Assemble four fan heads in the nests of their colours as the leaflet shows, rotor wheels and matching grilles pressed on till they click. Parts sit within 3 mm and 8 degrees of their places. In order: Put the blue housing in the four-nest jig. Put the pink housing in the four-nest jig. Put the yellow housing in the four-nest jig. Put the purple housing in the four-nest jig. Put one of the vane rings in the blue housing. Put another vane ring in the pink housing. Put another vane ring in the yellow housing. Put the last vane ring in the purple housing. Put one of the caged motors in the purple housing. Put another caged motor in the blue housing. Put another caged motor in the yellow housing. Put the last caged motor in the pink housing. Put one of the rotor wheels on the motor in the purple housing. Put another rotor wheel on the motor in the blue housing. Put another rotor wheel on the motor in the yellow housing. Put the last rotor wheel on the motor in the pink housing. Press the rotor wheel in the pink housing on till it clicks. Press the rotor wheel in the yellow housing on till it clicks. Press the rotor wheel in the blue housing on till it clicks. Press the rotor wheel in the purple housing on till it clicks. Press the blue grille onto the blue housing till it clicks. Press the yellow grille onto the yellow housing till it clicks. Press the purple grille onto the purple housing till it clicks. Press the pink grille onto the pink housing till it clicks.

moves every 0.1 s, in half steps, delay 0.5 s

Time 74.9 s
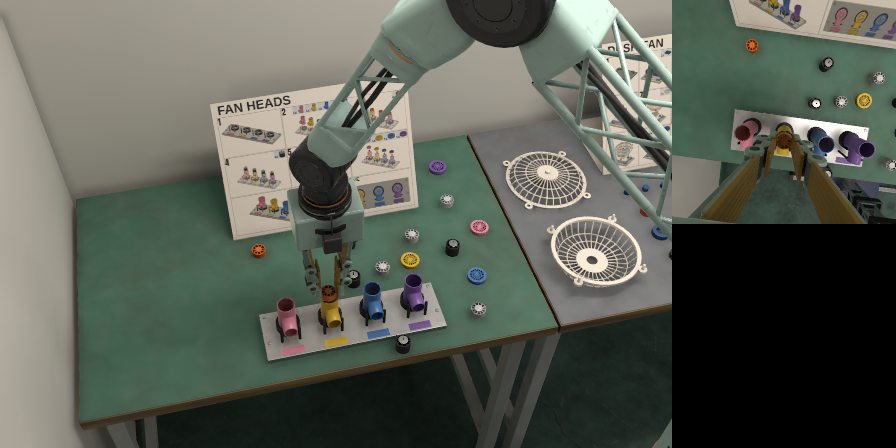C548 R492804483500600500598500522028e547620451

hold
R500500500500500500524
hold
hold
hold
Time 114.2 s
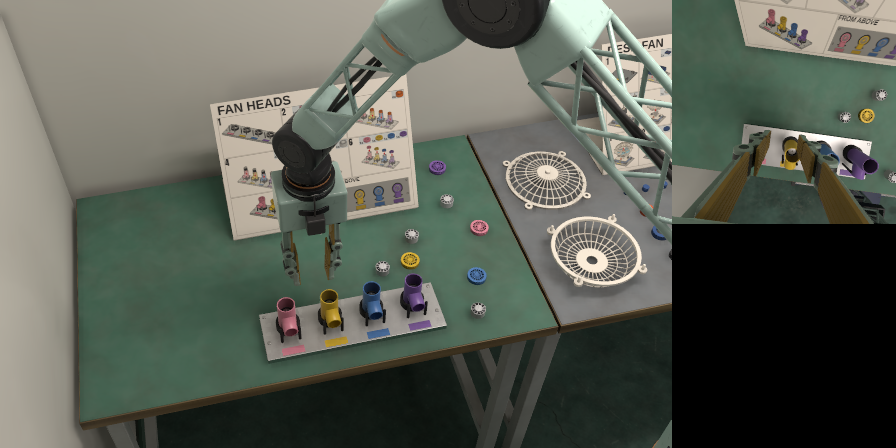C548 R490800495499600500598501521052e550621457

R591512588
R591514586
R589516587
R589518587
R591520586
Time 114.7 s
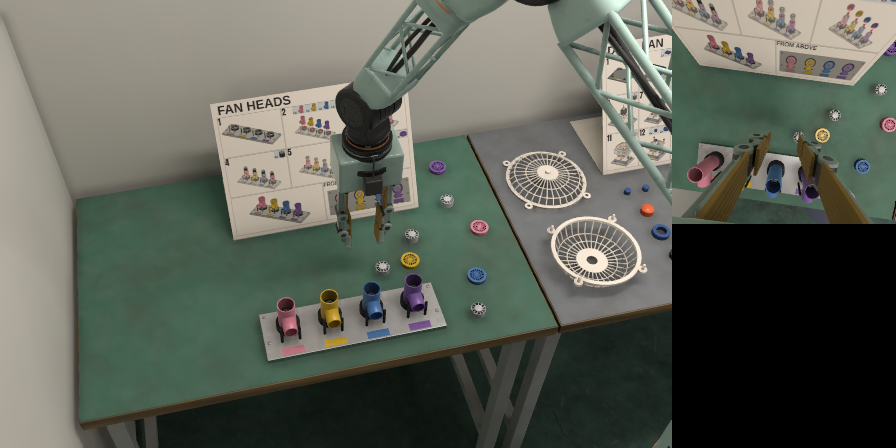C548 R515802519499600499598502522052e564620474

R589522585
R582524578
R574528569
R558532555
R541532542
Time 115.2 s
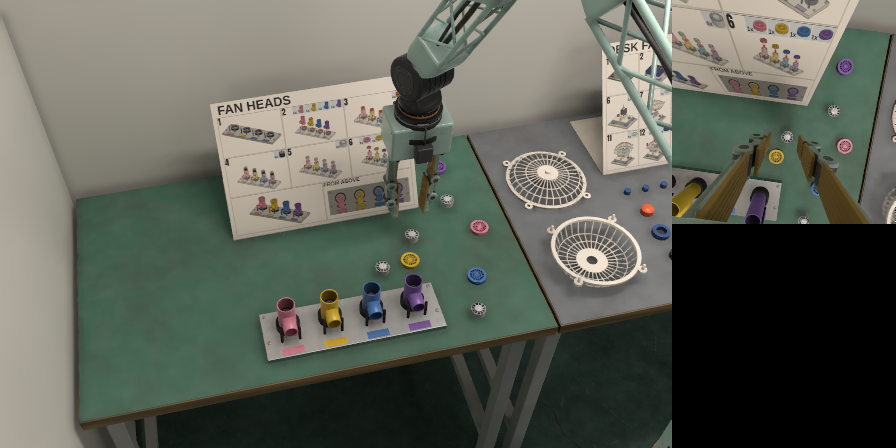C548 R539807543499600499598501522052e579624491

R524532524
R510526511
R500516502
hold
hold
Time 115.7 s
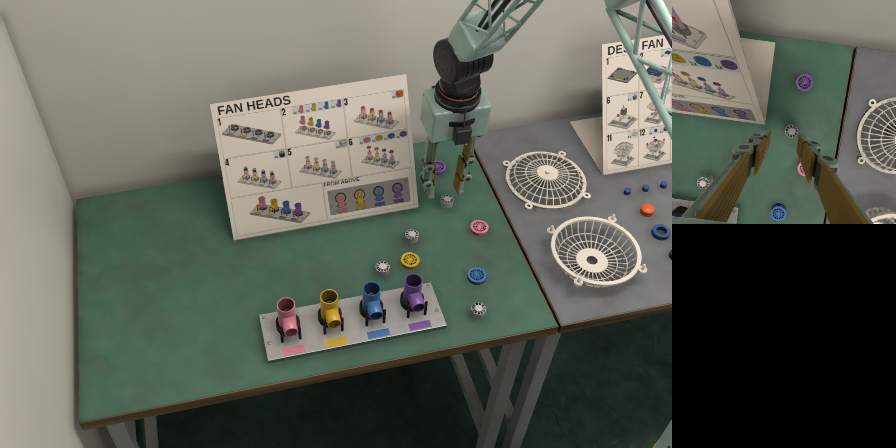C548 R557814560499600499598501522052e590631504

hold
R498508500
R498518498
R498524498
R498524500
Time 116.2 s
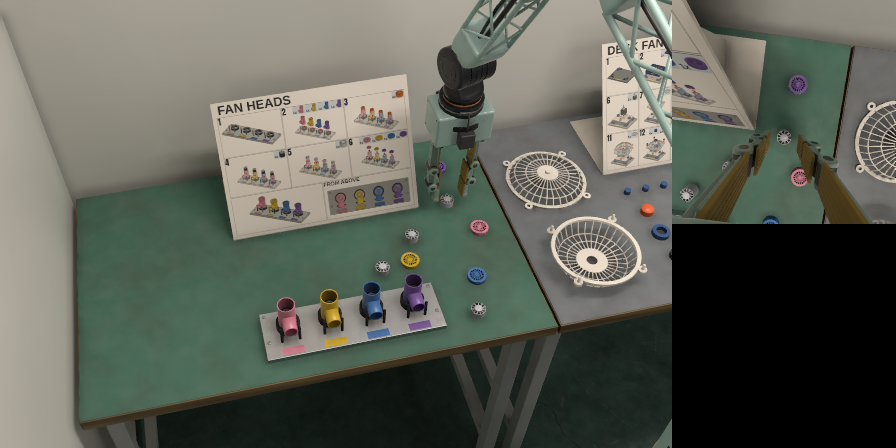C548 R559818561500600500598500521052e590634506

R498518500
R500512500
hold
hold
hold
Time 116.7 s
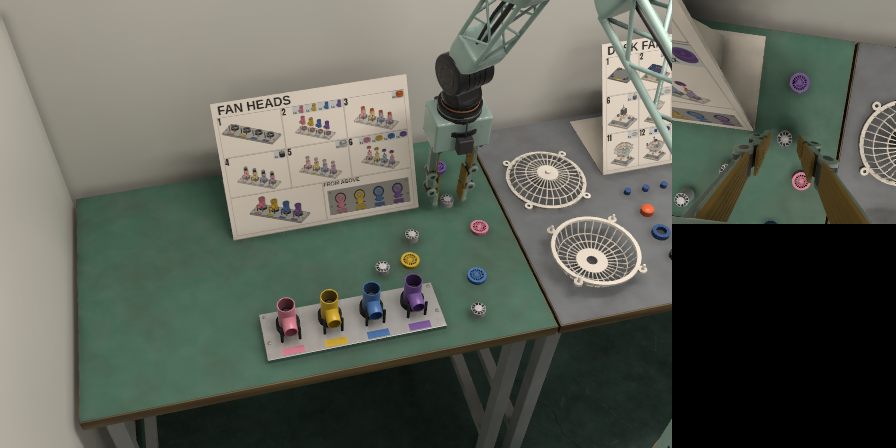C548 R558823561500600500598500521052e588637508

R500500500500500500470
hold
hold
hold
hold
hold
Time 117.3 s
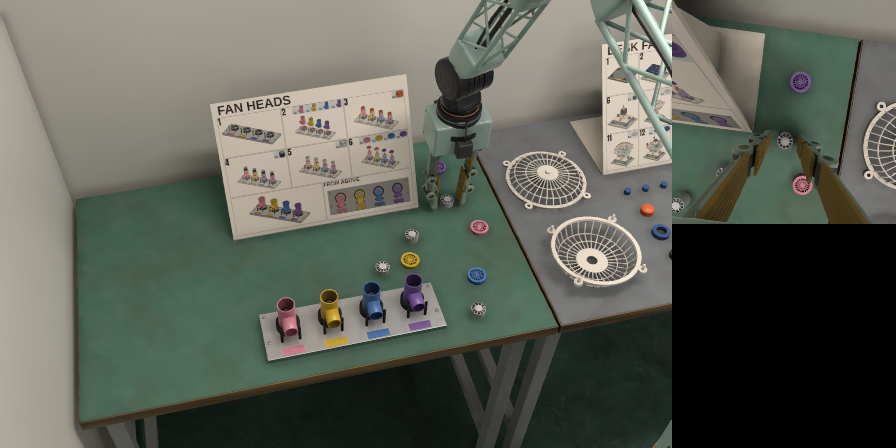C548 R558824561500600500598500521052e588638508

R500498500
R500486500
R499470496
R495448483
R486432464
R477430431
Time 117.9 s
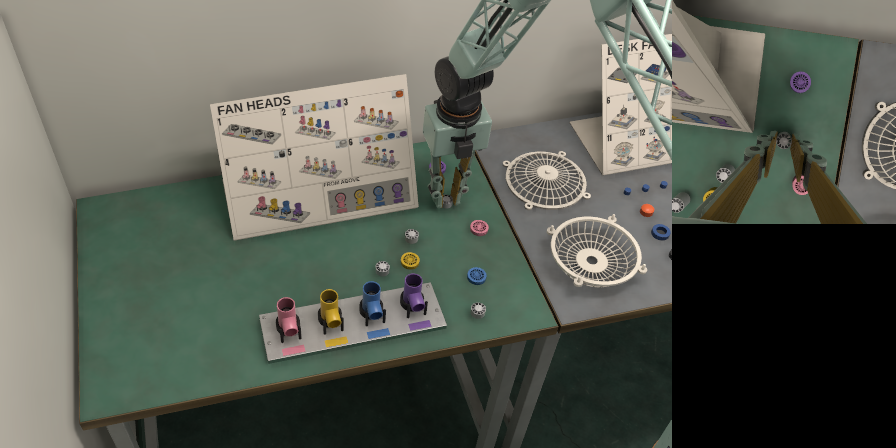C548 R558824561500600500598500521028e588638508

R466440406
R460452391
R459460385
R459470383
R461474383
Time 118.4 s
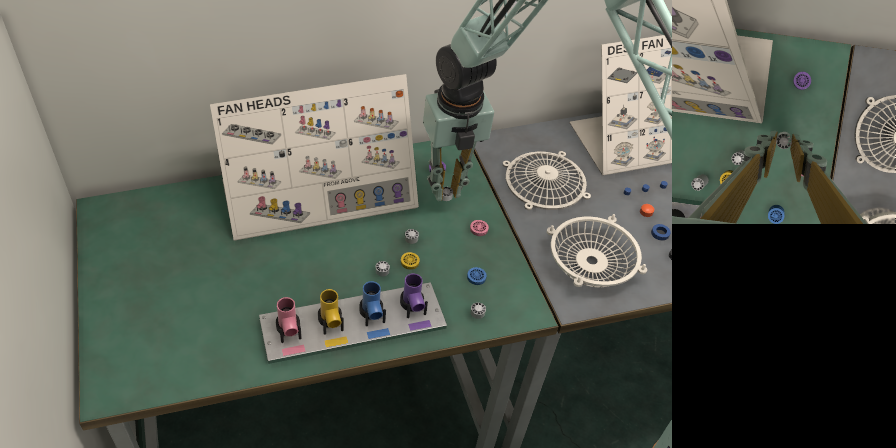C548 R556810553499600501598501521029e588625498

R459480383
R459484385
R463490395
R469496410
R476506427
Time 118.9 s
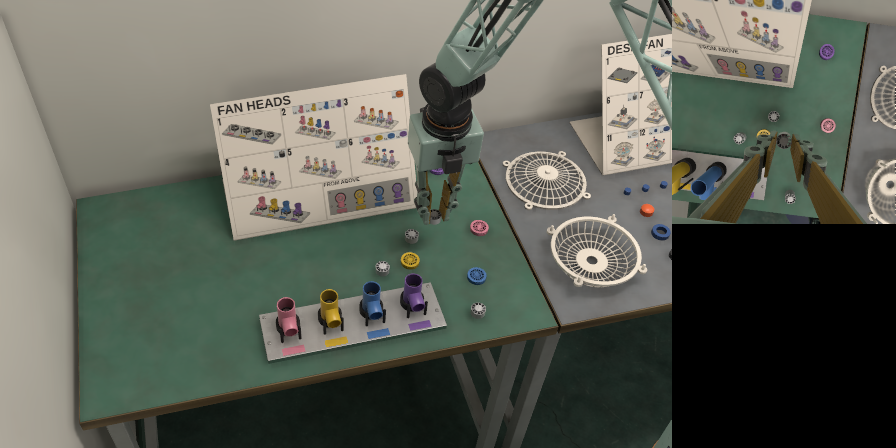C548 R545800522500600502598500521028e580611478

R481512446
R489516467
R496516487
R500512498
hold
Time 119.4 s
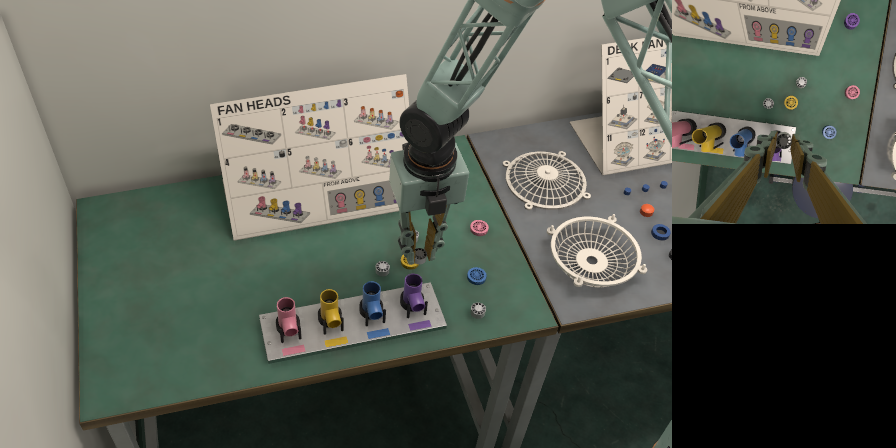C548 R536797496500600502598499521028e572605462

hold
hold
R498504500
R498510500
R500512500
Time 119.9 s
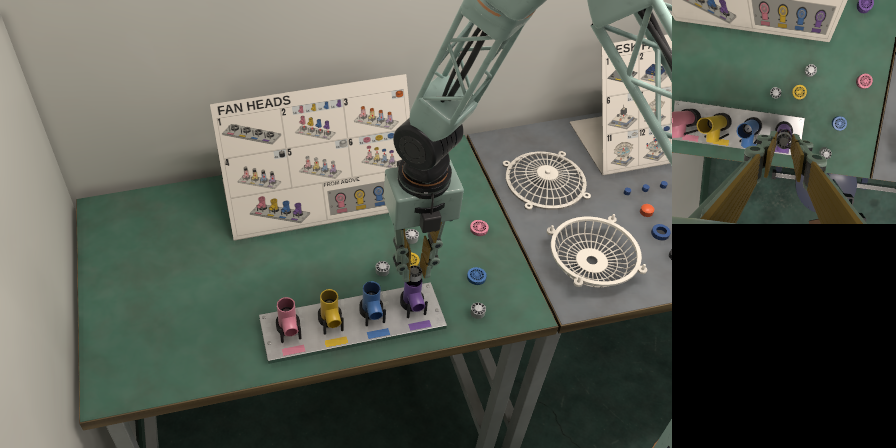C548 R534800491500600500598500521028e569607462

R500510500
R500508500
R500510500
R500510500
R500510500
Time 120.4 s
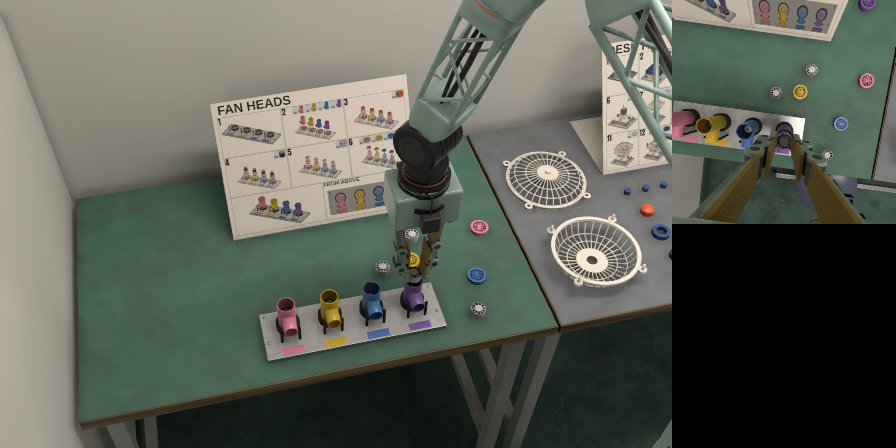C548 R534802492500600500598500521028e568608462

R500510500
R500510500
hold
hold
hold
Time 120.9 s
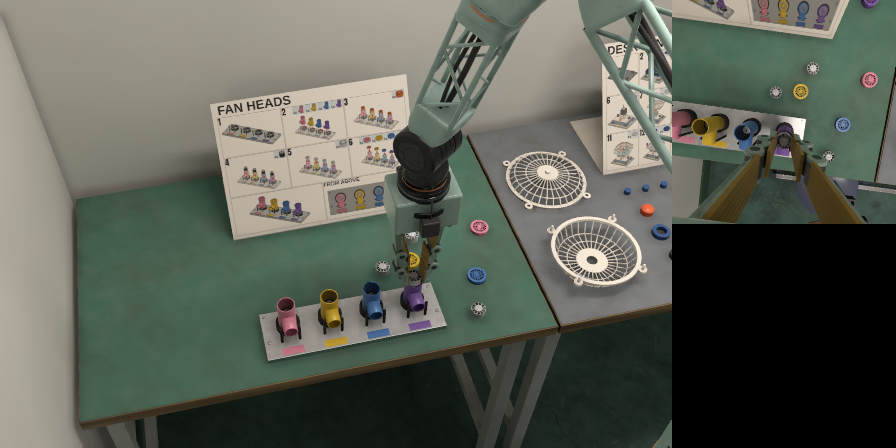C548 R534805492500600500598500521028e567610464

hold
R500500500500500500524
hold
hold
hold
hold
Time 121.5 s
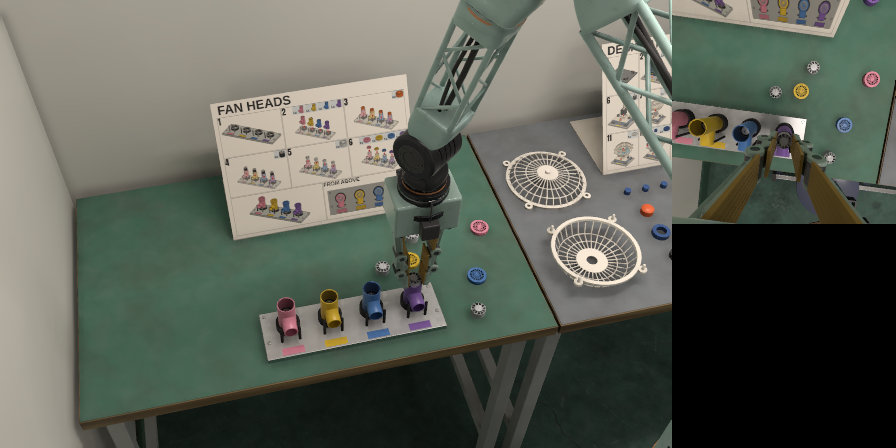C548 R534806492500600500598500521028e566611464

hold
R500498500
R504490499
R514480498
R541478493
R573486488
R600504482
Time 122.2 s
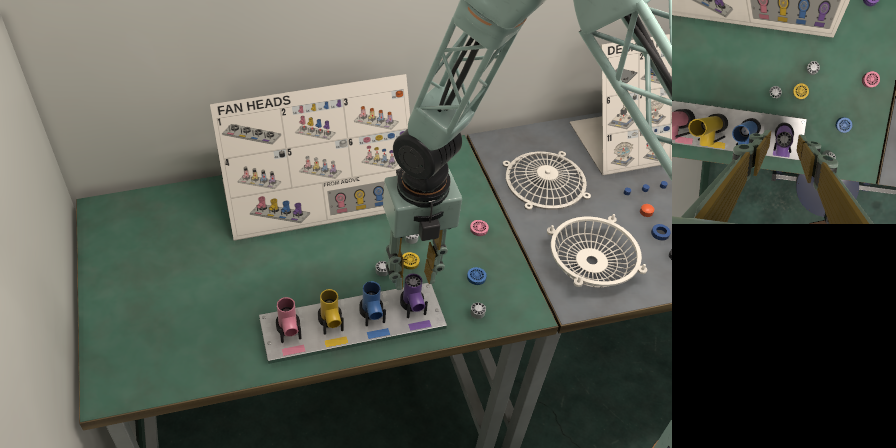C548 R534806492500600500598500521052e566611464

R612522480
R598538482
R579548485
R549554490
R523552494
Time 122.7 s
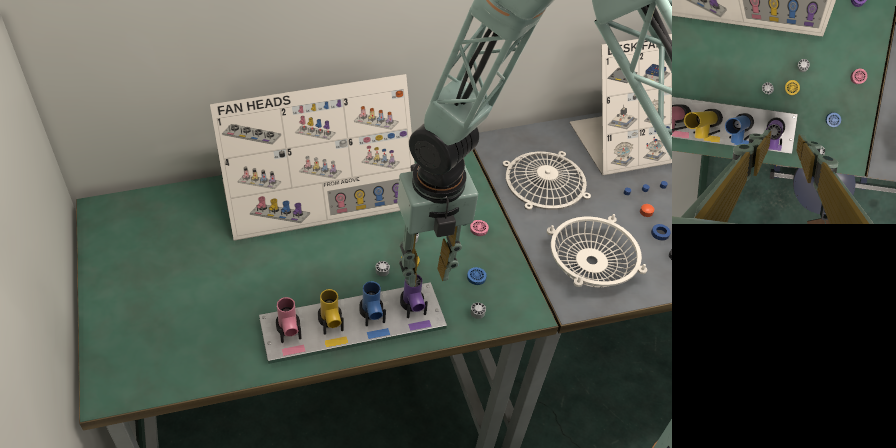C548 R546802490499600500598501521052e575605465

R507540495
R502524500
R500510500
R500502500
R500500500
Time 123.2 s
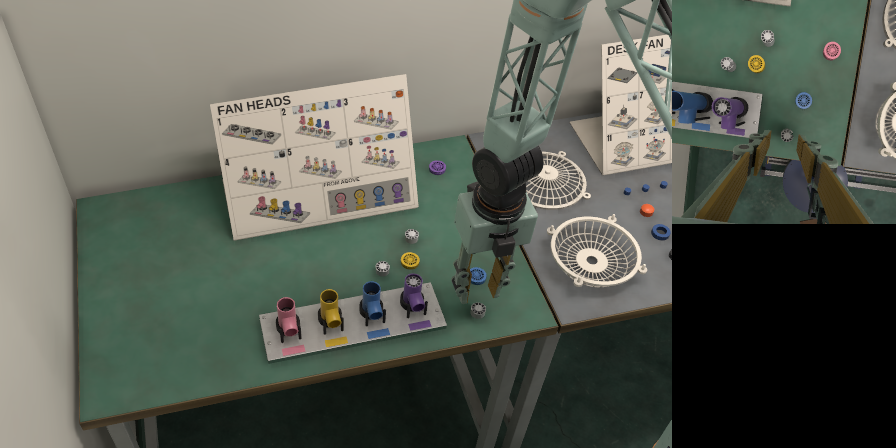C548 R567814486499600501598501521052e575613476

hold
R500502500
R500510502
R498518502
R498522502
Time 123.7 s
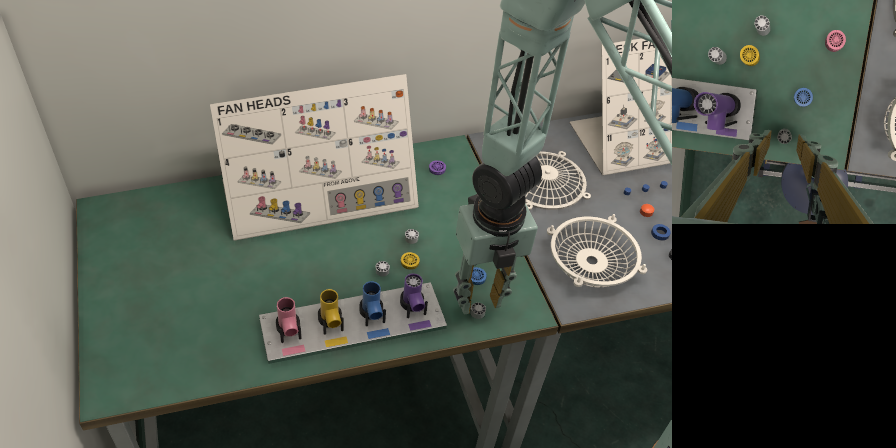C548 R567818486500600500598500522052e574616478

R500522500
R500518500
R500512500
hold
hold
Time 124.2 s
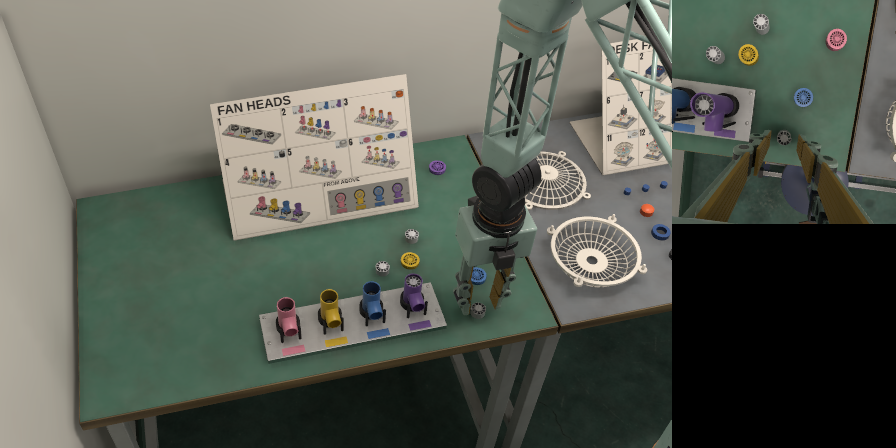C548 R567821486500600500598500521052e572619480

hold
R500500500500500500471
hold
hold
hold
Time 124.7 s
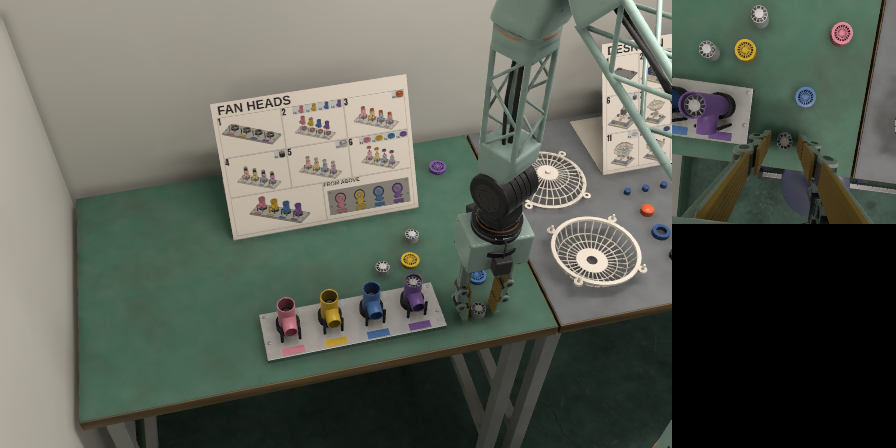C548 R567824486500600500598500521052e571622482

hold
hold
R500498500
R500488500500500500494
R498472500
R490446500
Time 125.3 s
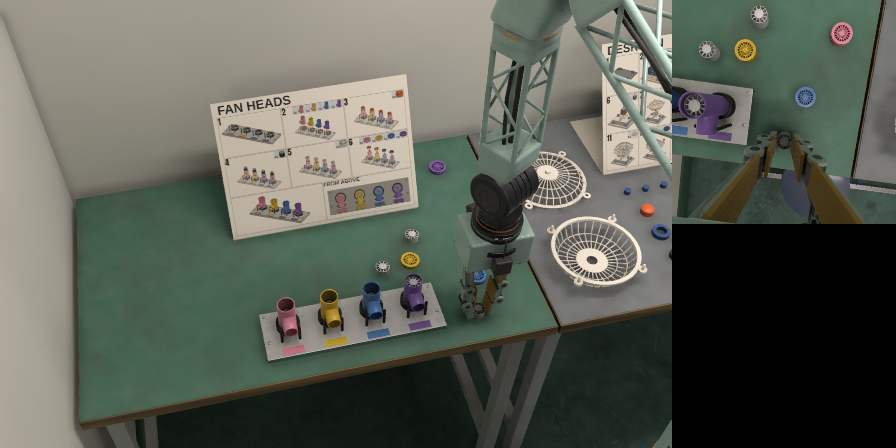C548 R567824486500600500598500521028e571622482

R478426500
R449422500
R417428501
R395442501
R385456503
R379470504
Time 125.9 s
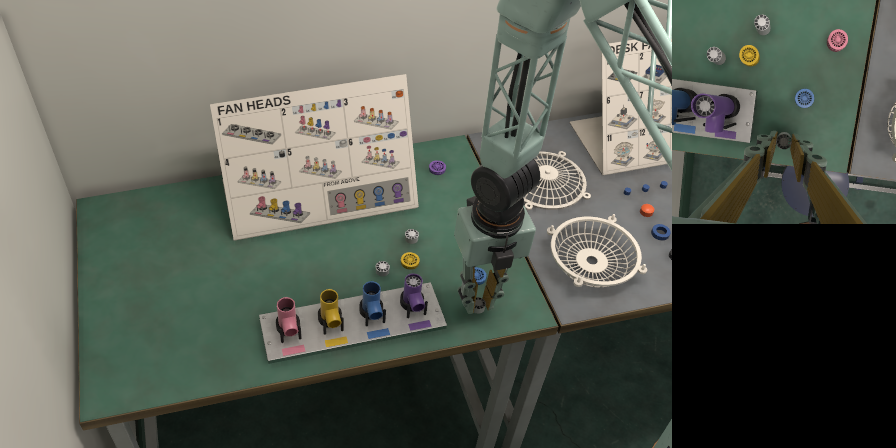C548 R566816486499600501598500521028e575612475

R379478502
R391486502
R407496501
R425506500
R445516501
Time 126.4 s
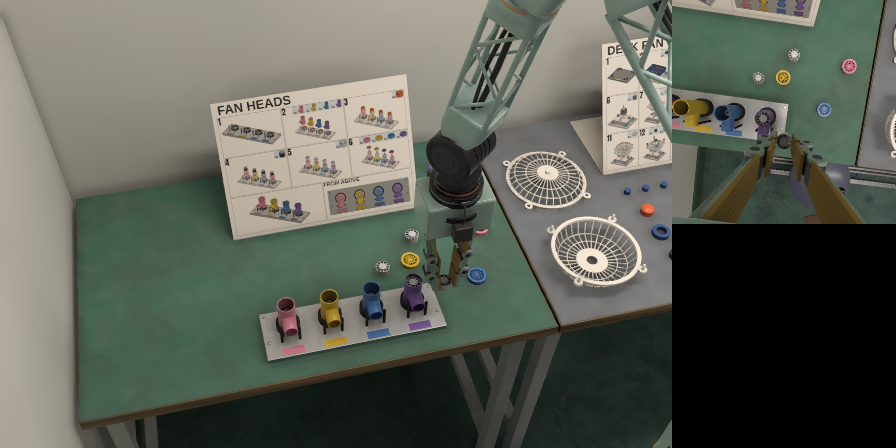C548 R541799487502600500598498521028e570604459

R470518501
R488518500
R496512501
hold
hold
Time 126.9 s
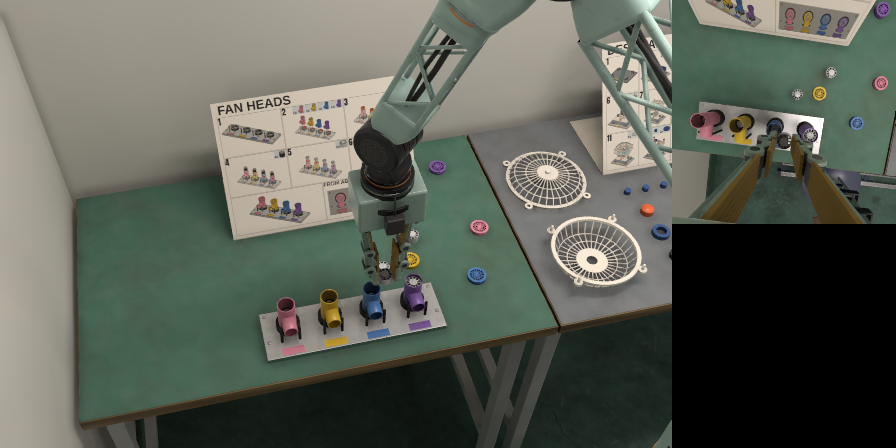C548 R516797487502600500598498521028e560610454

hold
R500504500
R500508500
R498510502
R498510500
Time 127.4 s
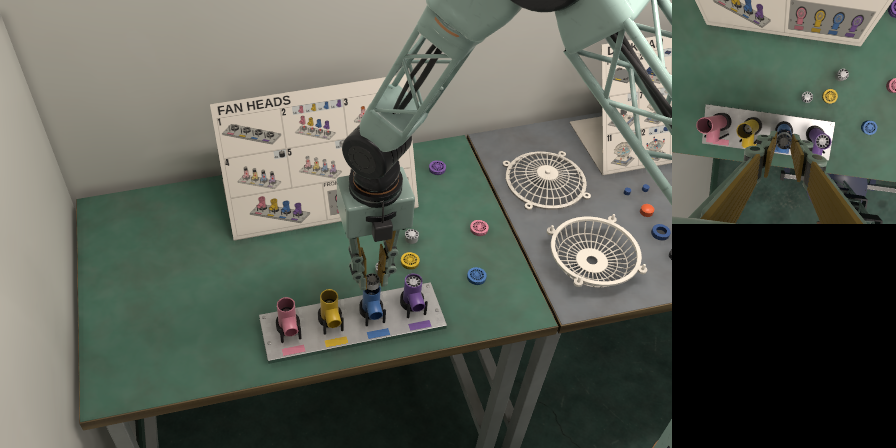C548 R514800487500600500598500522028e559611455

R500510500
R500510500
R502510500
R502512500
R500510500
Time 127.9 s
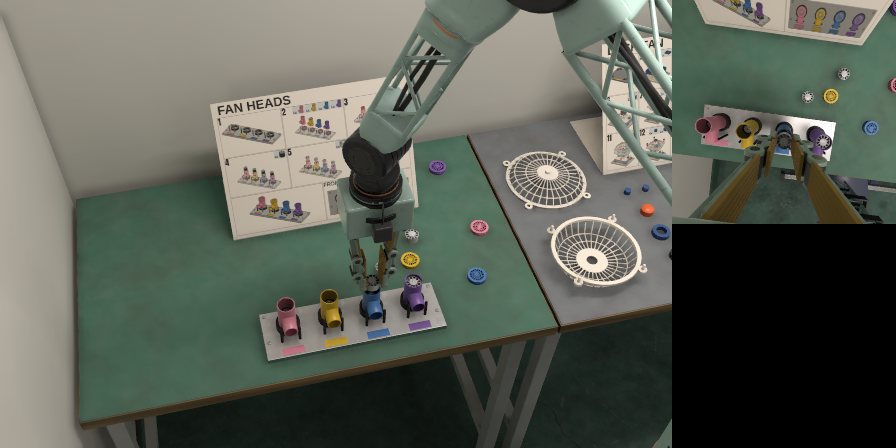C548 R513802487500600500598500521028e558613456

R500508500
R500504500
hold
hold
R500500500500500500524
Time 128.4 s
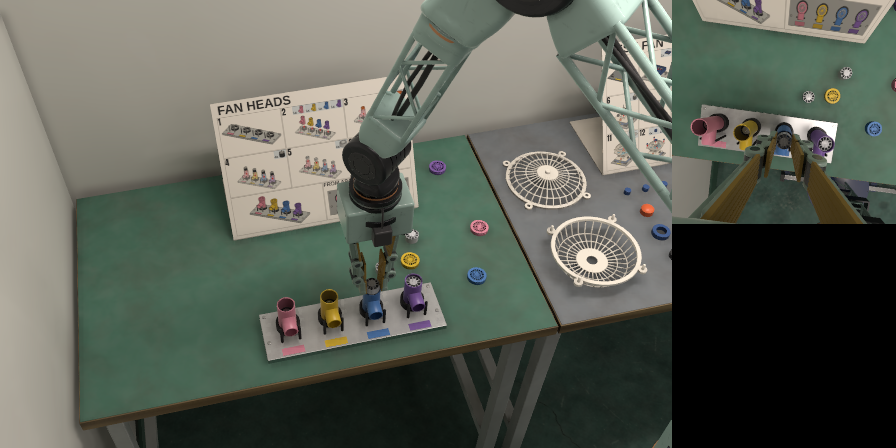C548 R514805487500600500598500521028e556615457

hold
hold
hold
hold
hold
R500498500
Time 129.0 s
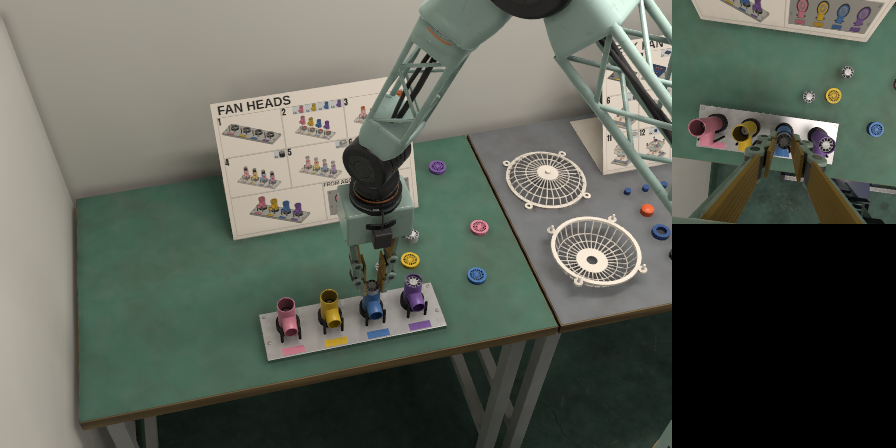C548 R514806487500600500598500521028e556615457

R501490506
R507482515
R521482543
R536490573
R549502599
R557512610
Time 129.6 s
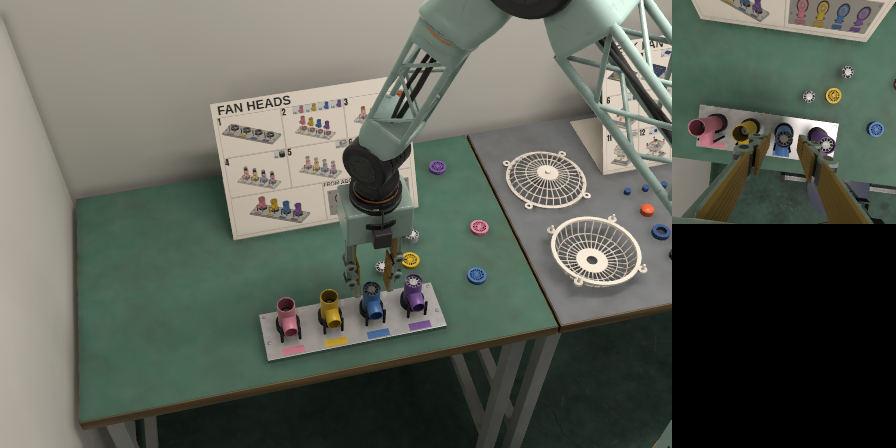C548 R514805487500600500598500521052e556615457

R557522616
R555528613
R549532601
R542536584
R532542560
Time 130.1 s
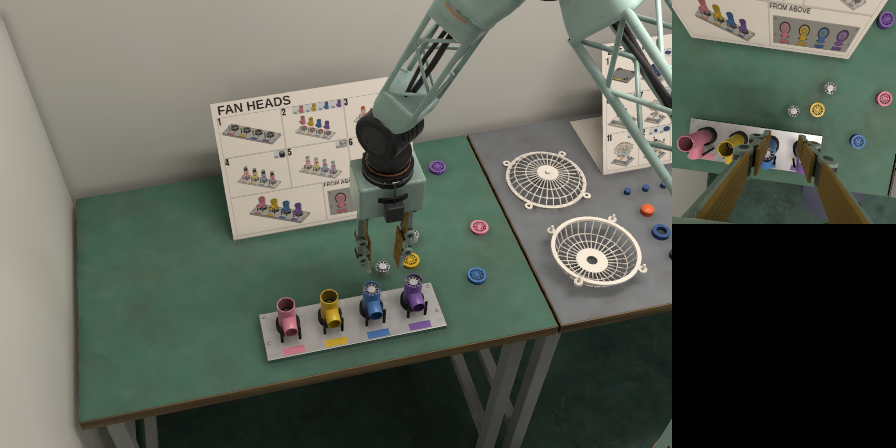C548 R522803505500600499598500522052e566615470

R521544539
R509536519
R501522506
R500512500
hold
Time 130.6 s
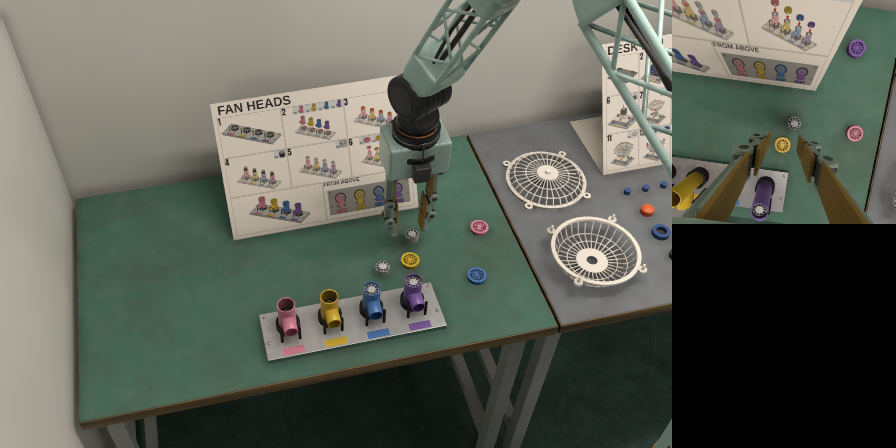C548 R535811532499600498598501521052e574626489

hold
hold
R498508500
R498518500
R500524500
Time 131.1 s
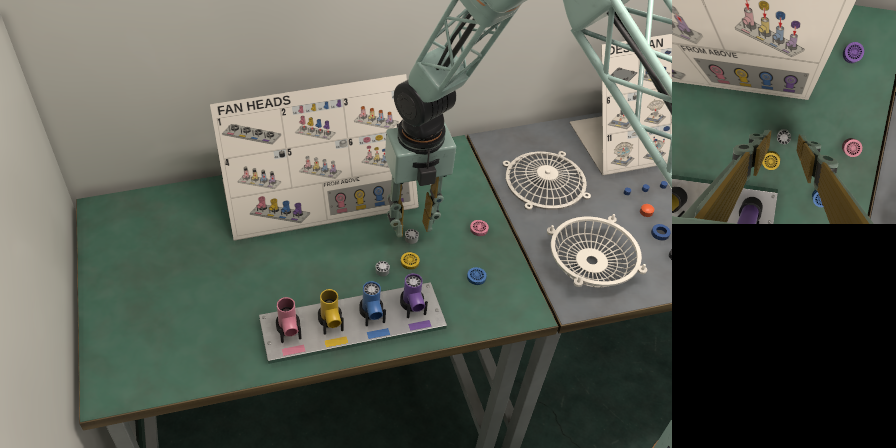C548 R537818535500600499598500521052e573630492

R500522500
R500516500
R500512500
R500506500
R500502500
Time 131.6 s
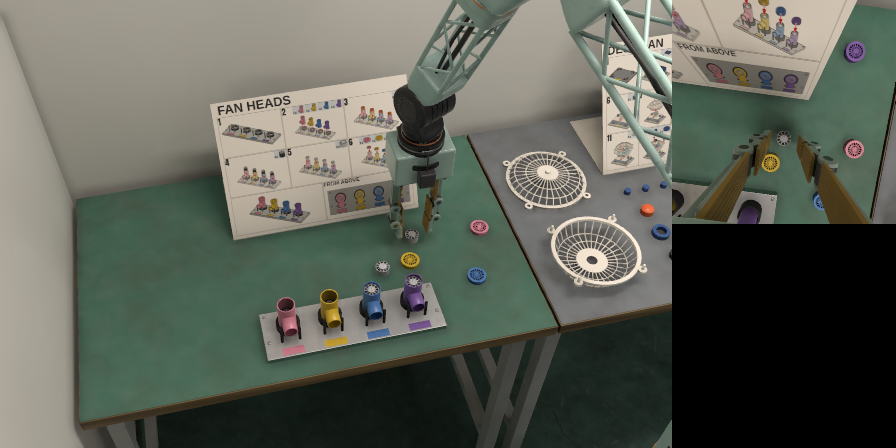C548 R537821535500600500598500522052e571632493

hold
hold
R500500500500500500470
hold
hold
